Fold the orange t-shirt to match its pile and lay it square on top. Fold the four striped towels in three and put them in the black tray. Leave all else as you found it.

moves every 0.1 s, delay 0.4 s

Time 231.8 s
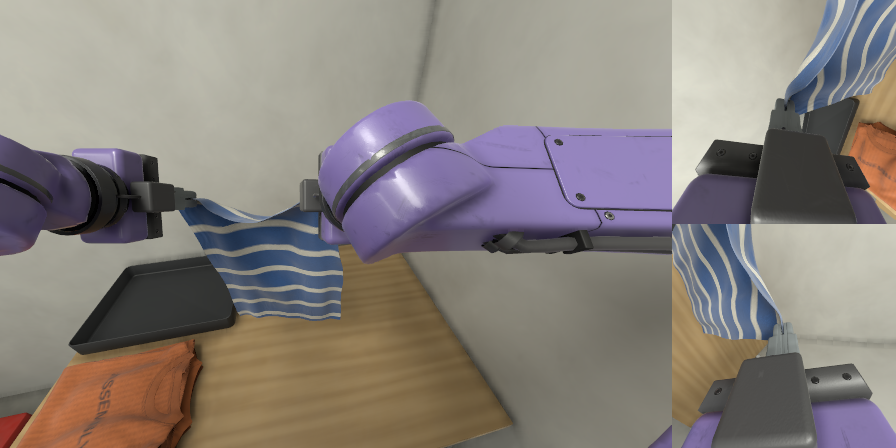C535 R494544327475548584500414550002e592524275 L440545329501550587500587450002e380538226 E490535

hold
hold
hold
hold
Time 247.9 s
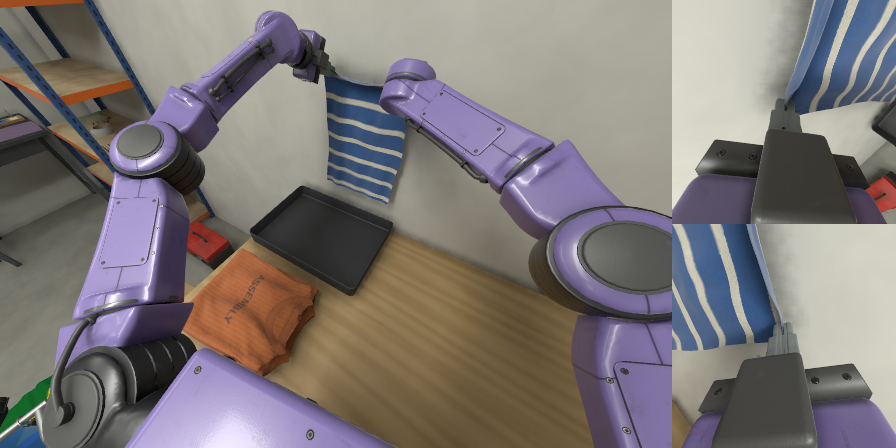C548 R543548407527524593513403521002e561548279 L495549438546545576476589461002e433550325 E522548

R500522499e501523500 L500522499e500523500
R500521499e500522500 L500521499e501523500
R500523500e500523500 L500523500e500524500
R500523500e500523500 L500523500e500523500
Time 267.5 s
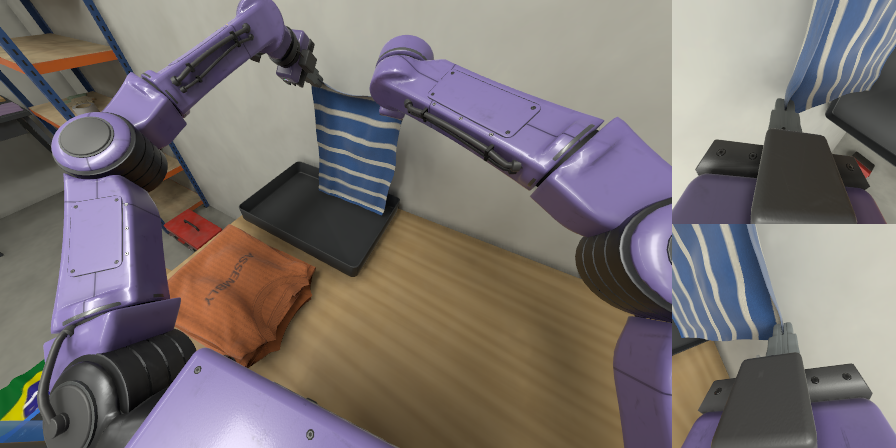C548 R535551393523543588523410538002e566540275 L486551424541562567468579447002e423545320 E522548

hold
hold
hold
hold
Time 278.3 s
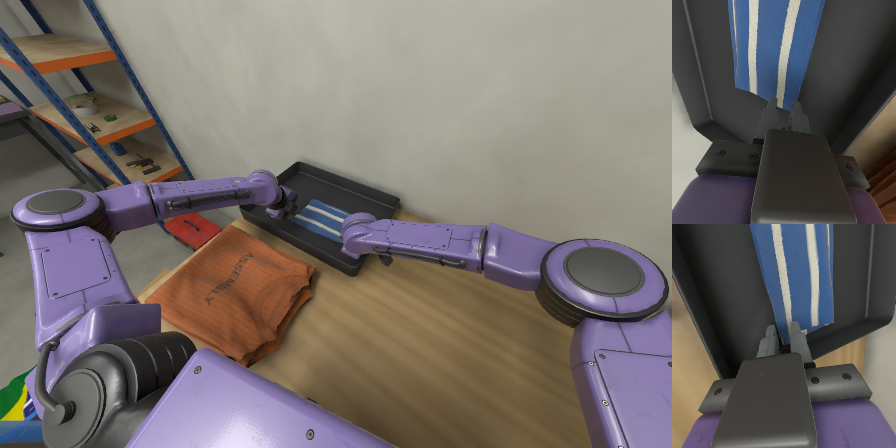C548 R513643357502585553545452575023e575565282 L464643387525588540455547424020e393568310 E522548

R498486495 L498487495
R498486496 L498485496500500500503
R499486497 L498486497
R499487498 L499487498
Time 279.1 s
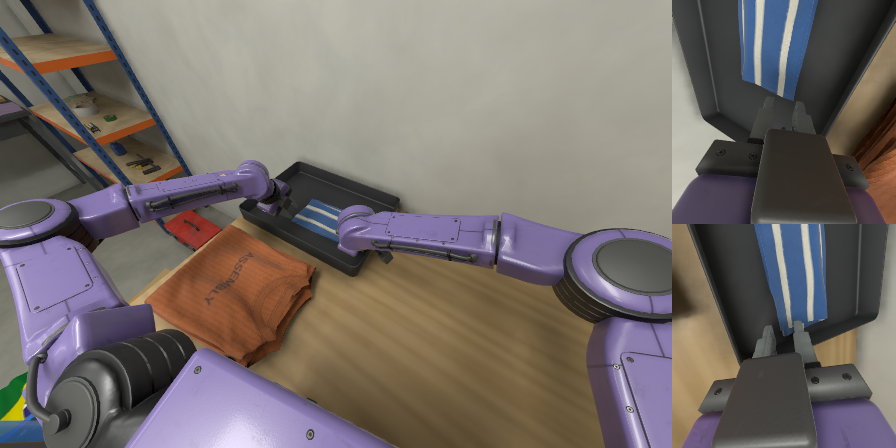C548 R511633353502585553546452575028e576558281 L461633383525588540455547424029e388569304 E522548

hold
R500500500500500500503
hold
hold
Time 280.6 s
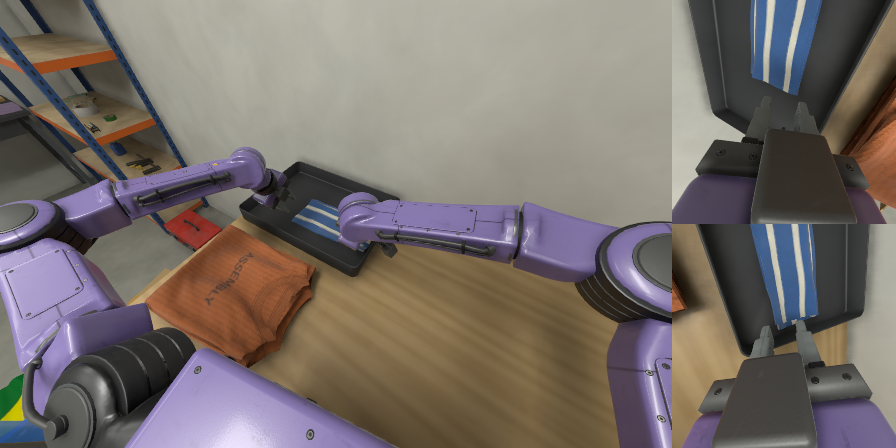C548 R511620350501585553545452575034e580551277 L462621380525588540455547424036e387567301 E522548

R523483481499499500500 L521483475
R527484479e530494479 L525485472
R530485477 L529486470
R534487475 L533487467
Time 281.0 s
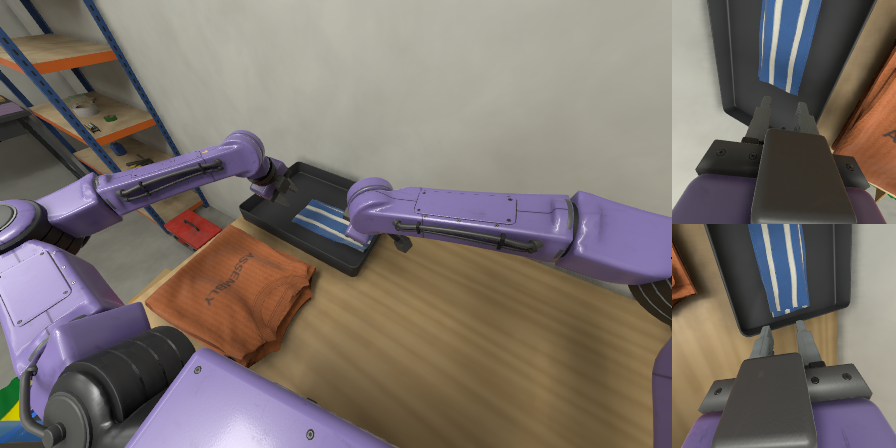C548 R516610344501585553546453575037e586544271 L467610373525588540455547424036e386566301 E522548

R537489474500500500500e536498468 L536489465
R541491472e539503464 L539491462500499500500
R544493471499499500500 L542493461
R543496472 L541495462
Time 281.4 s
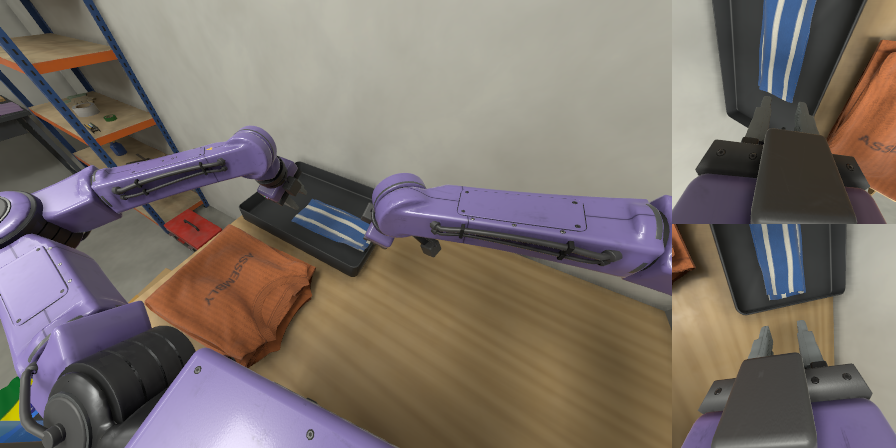C548 R525604337501585552545453576037e595542265 L475605364524588541455547424036e388563302 E522548

R540498475 L538497466
R532499480 L530499472
R523499486e518511476 L522499480e520485507
R513501492 L512500489
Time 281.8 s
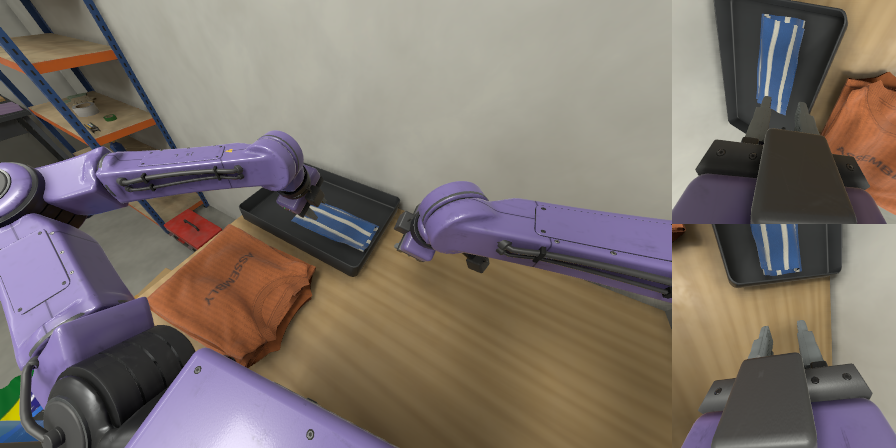C548 R539600327500585553544453576037e609542252 L489601350523588541456547424036e395553306 E522548

R505501497 L505500496
R501500500500500500500
hold
hold
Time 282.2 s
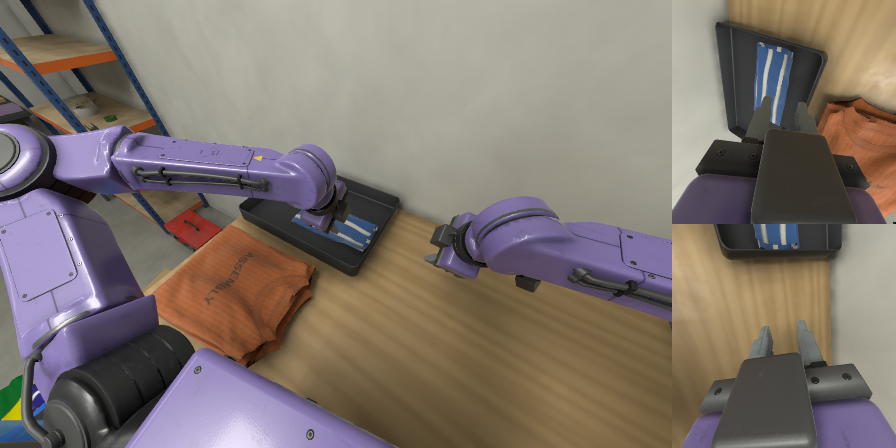C548 R552599319499585552544453577037e618545239 L501600340523588541456547424036e405544310 E522548

R500500500
Re493483496
Re485468490
Re478458486
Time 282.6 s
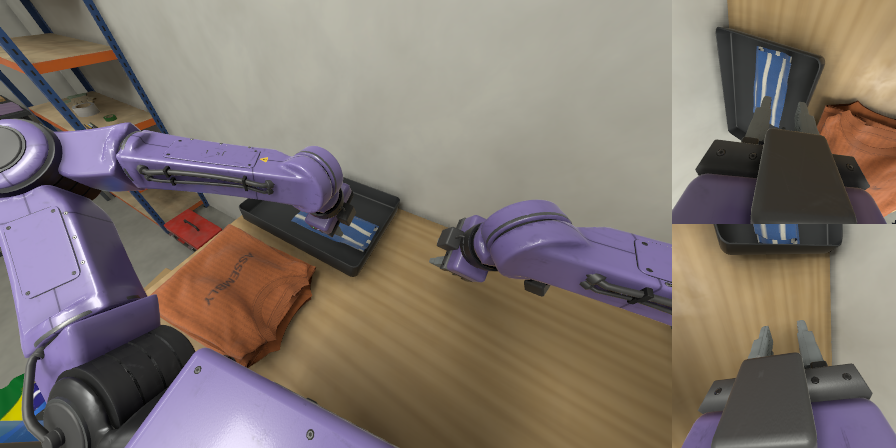C548 R554600318500585552544453577037e620547238 L502600338523588541456547424036e406543310 E522548

Re474457485
Re469457485
Re465458485
R500500500e461461485
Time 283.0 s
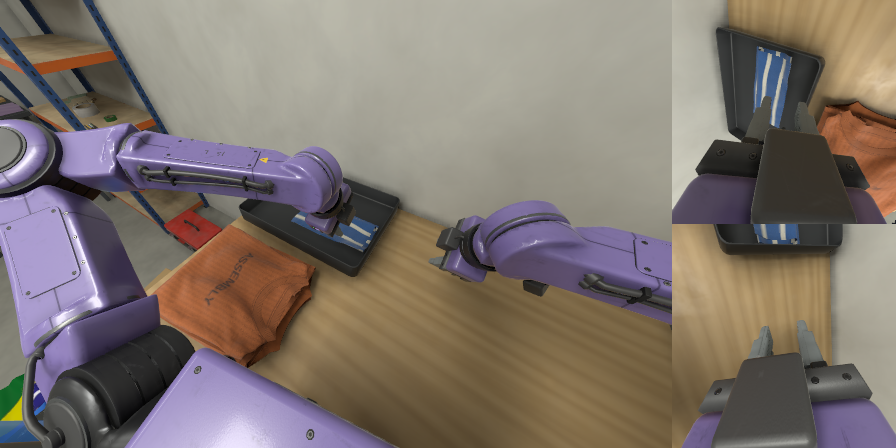C548 R553600318500585552544453577037e615537235 L502600338523588541456547424036e406543310 E522548

Re457464486
Re455468487
Re454472488
Re456477490
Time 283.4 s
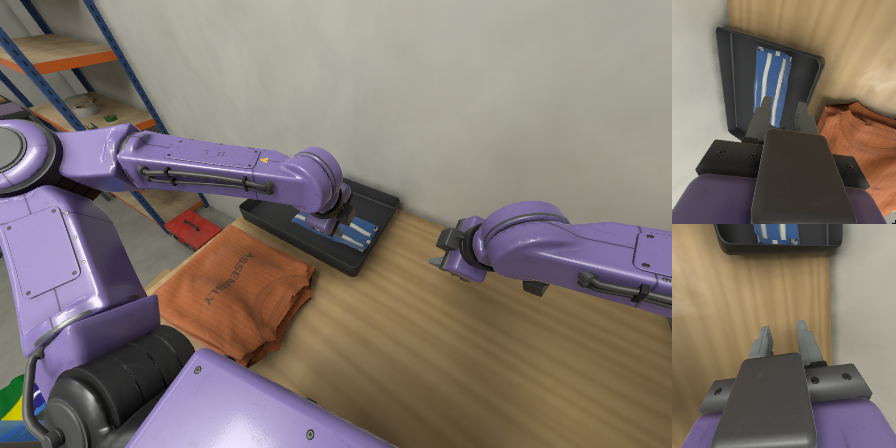C548 R553600318499585552544453577037e603522229 L502600339523588541456547424036e406543310 E522548

Re469486493
hold
hold
R501500500
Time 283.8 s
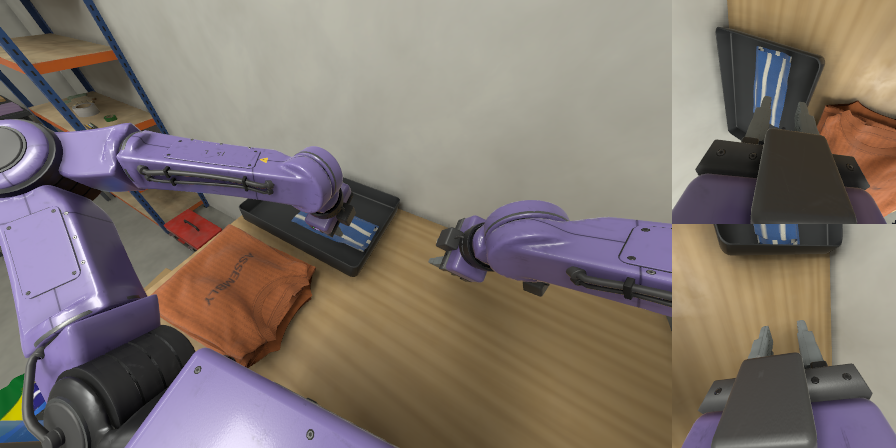C548 R553600318500585552544453577037e590513226 L502600339523588541456547424036e406543310 E522548

hold
hold
B499500503
B494500514
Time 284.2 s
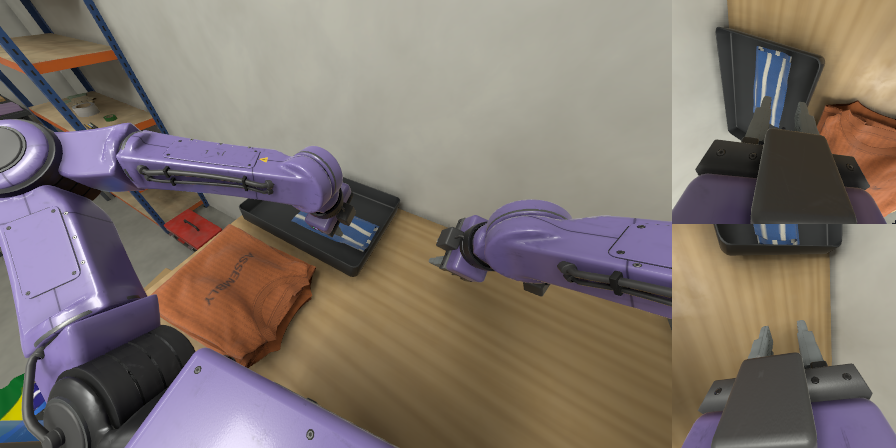C548 R553600318500585552544453577037e582509224 L502600339523588541456547424036e406543310 E522548

B486500531
L498499498 B479499550
R496498497 L496498497 B474498564
L496499498 B471498572
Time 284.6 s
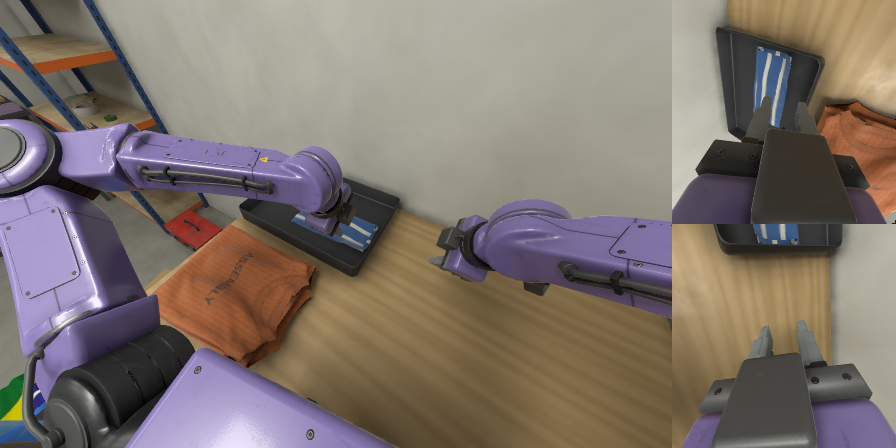C548 R553600318500585552544453577037e582509224 L502600338523588541456547424036e405543309 E522548

L498500500500499500500 B470498572
B472498568
R502500500 B477498558
L502500500 B483498542
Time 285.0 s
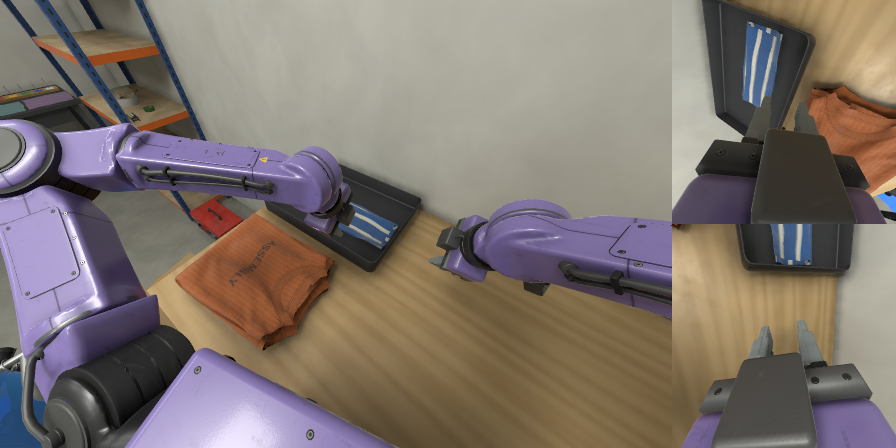C548 R553600318499585552544453577037e582509224 L502600338523588541456547424036e406543310 E522548

B491499522
L503501501 B495499501
R504501501 B493499483
L503500500500501500500 B485499466
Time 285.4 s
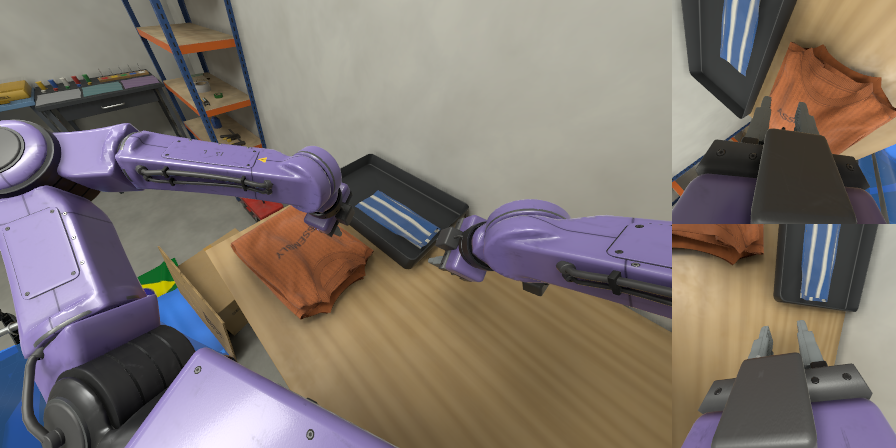C548 R553600319500585552544453577037e582509224 L502600339523588541456547423036e406543311 E522548

L501498497 B477500453
R500498495 L500497496 B470501442
L500498497 B466501434
B464501429
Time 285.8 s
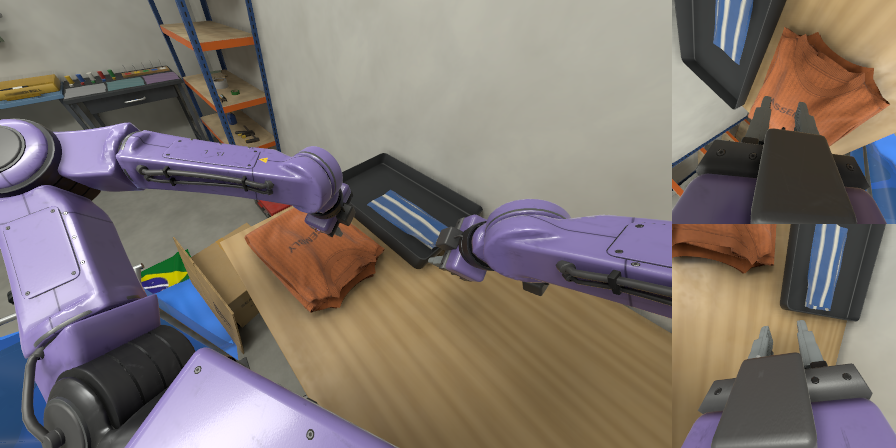C548 R553600318500586552544454577037e582509223 L502600338523588541456547423036e406543309 E522548

R500500500 B464502427
B465502428
B467501435
B471501444
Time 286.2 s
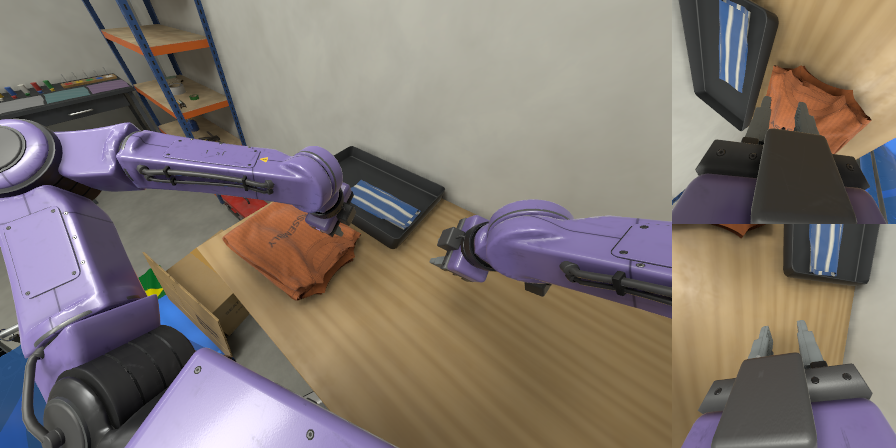C548 R554600318500585552544453577037e583510224 L503600339523588541456547424036e406543310 E522548

B478501454
R499501502 B485500468
B493500486
R499501503 L499502502
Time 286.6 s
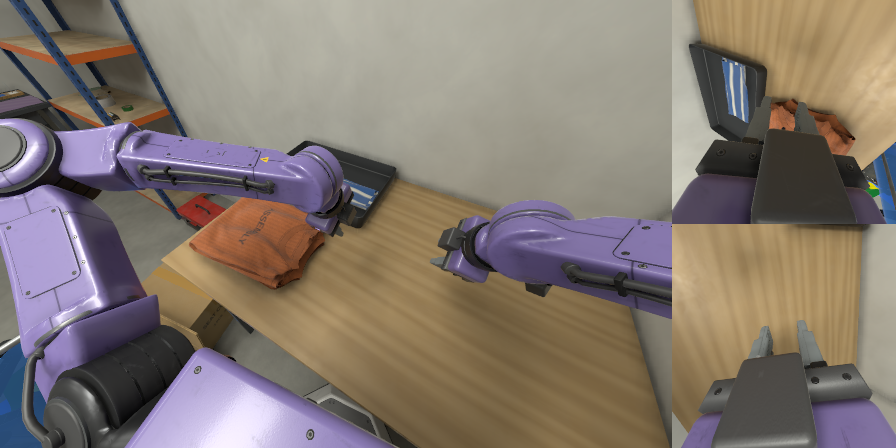C548 R554600318499585552544453577037e582510224 L503600339523588541456547424036e406543311 E522548

L498501502
hold
hold
hold
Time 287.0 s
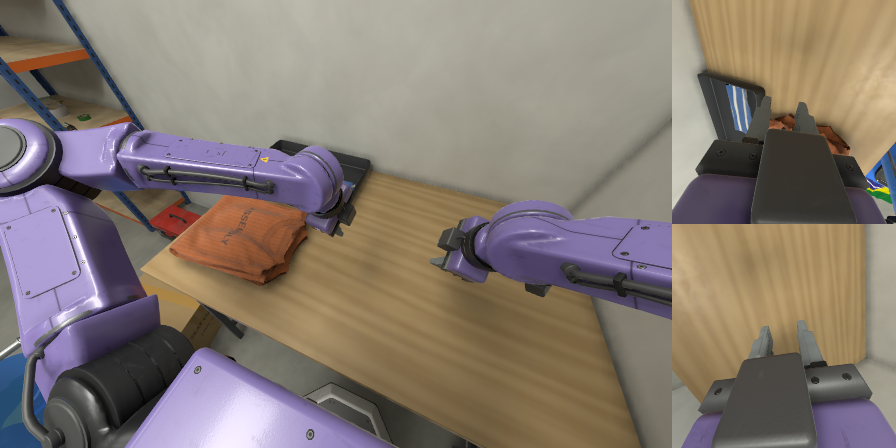C548 R554600318499585552544453577037e582509224 L503600339523588541456547424036e406543311 E522548

R500500500
hold
hold
hold
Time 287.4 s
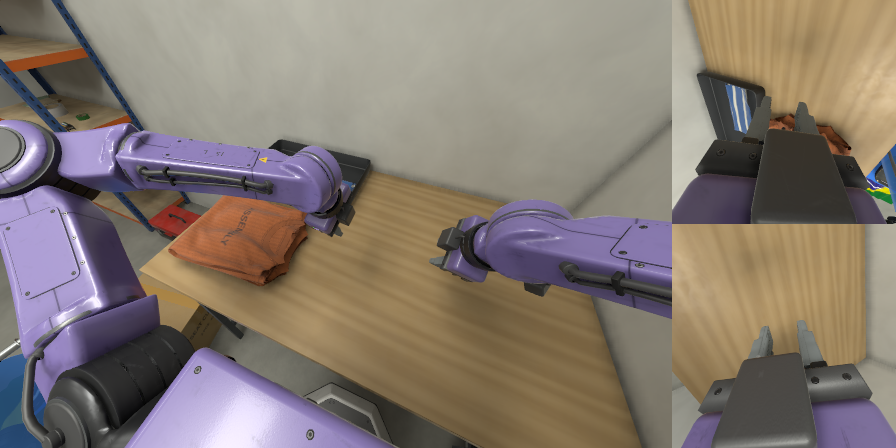C548 R553600318500585552544453577037e582509223 L502600339523588541456547424036e406543310 E522548

hold
B498500500
B489500499
B474500497
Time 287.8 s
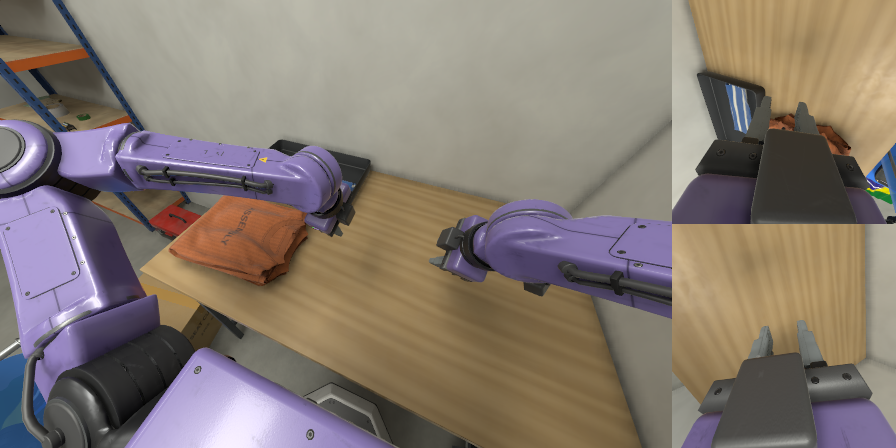C548 R553600318500585552544453577037e582509224 L502600339523588541456547424036e406543310 E522548

B459500495
B449500493
B447501492
B451501493
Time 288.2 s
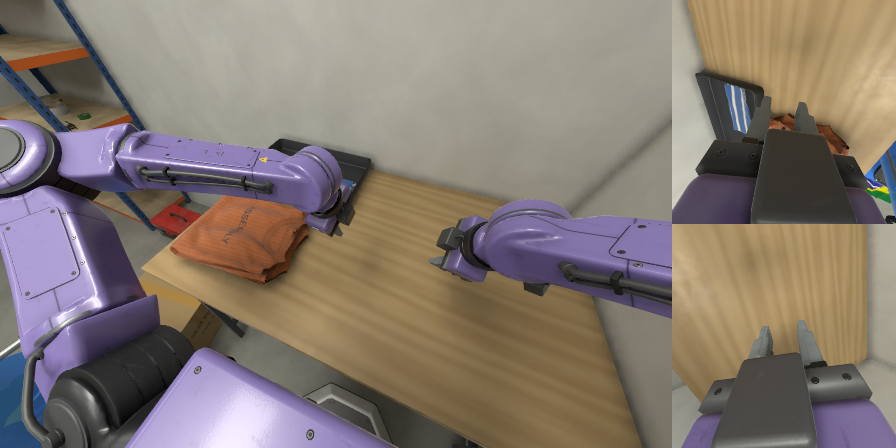C548 R553600318499586552544454577037e582509223 L502600338523588541456547423036e406543310 E522548

B462500496
B477500500
B491500498
B497500494
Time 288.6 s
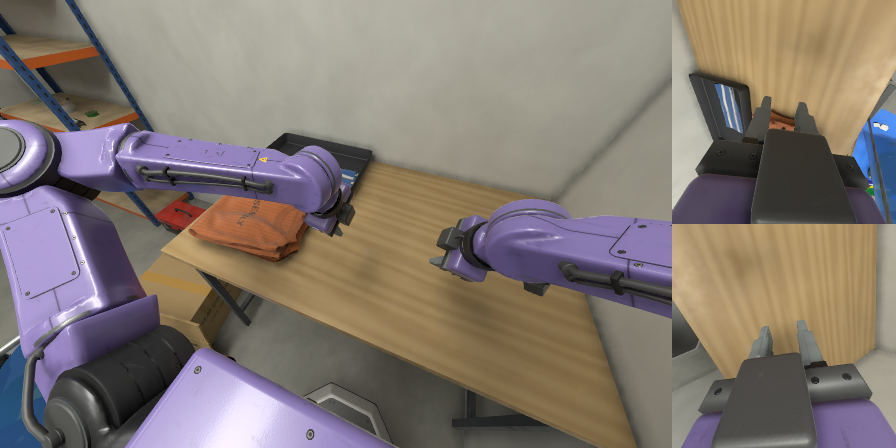C548 R553599319500585553544453576037e583510225 L502600339523588541456548424036e407543312 E522548

B497500488
B493500480
B489500472
L500498497 B485501465
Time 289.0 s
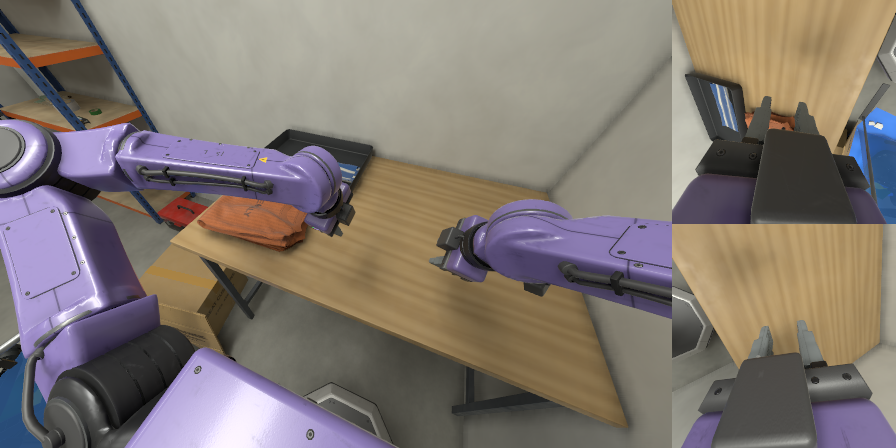C548 R554600318500585552544453577037e583509224 L502600339523588541456547424036e406543310 E522548

B483501458
R501500500 B481501452
B479501446
R501500499 B476502440
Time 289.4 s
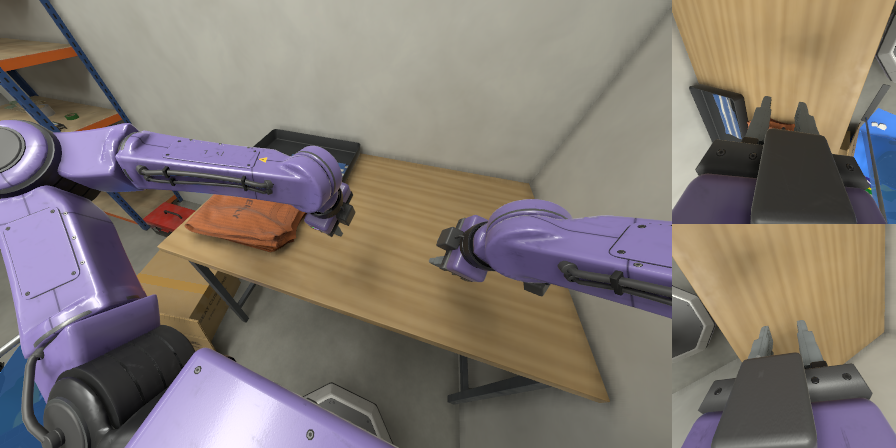C548 R553600318500585552544453577037e583509226 L502600339523588541456547424036e405543310 E522548

B474502434
B472502431
L501500499 B471502428
B470502424
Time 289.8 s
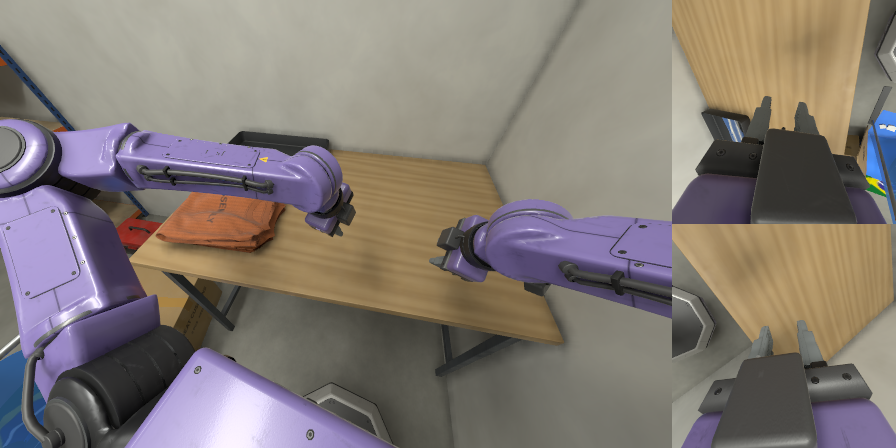C548 R554600318500585552544454577037e582509223 L502600338523588541456547424036e406543310 E522548

B469503420
R500499499 B468503418
B467503418
B466503418
